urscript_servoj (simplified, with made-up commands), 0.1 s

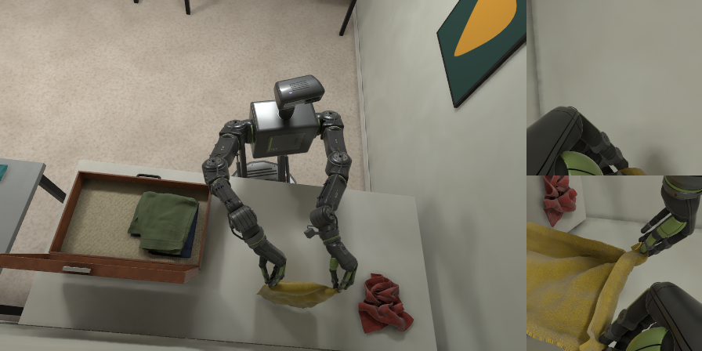R joints 121 25 -86 40 106 -64 -78, 704 -219 481, 76 -21 -61, 24 97 -4, 0, tips 15 40 124, 22 54 127, 5 46 121, -12 47 122, -27 49 110. L joints 114 -11 -87 25 40 -58 95, 761 -10 482, 75 -22 -62, -60 -61 -52, 0, tips 14 -39 125, 20 -54 126, 1 -50 126, -12 -47 122, -28 -49 109. Torso joints 350. Base. Camera 823 -369 1516, -41 17 -90, 19 98 10
right: servoj([2.1079, 0.4326, -1.4956, 0.6907, 1.8539, -1.1156, -1.3591])
right: rq_move(255)
right: set_thumb([0.015, 0.040, 0.124])
right: set_index([0.022, 0.054, 0.127])
right: set_middle([0.005, 0.046, 0.121])
right: set_ring([-0.012, 0.047, 0.122])
right: set_little([-0.027, 0.049, 0.110])
left: servoj([1.9954, -0.1903, -1.5244, 0.4435, 0.6955, -1.0181, 1.6585])
left: rq_move(255)
left: set_thumb([0.014, -0.039, 0.125])
left: set_index([0.020, -0.054, 0.126])
left: set_middle([0.001, -0.050, 0.126])
left: set_ring([-0.012, -0.047, 0.122])
left: set_little([-0.028, -0.049, 0.109])
set_torso([0.350])
set_base([0.000, 0.000, 0.0000])

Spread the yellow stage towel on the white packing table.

right: set_thumb([0.020, 0.073, 0.107])
right: set_index([0.019, 0.029, 0.115])
right: set_middle([0.004, 0.046, 0.121])
left: servoj([1.9941, -0.1794, -1.5260, 0.4629, 0.6920, -1.0237, 1.6673])
left: set_thumb([0.020, -0.076, 0.106])
left: set_index([0.019, -0.031, 0.115])
left: set_middle([0.005, -0.038, 0.119])
left: set_little([-0.028, -0.050, 0.109])
set_base([0.000, 0.000, -0.0002])
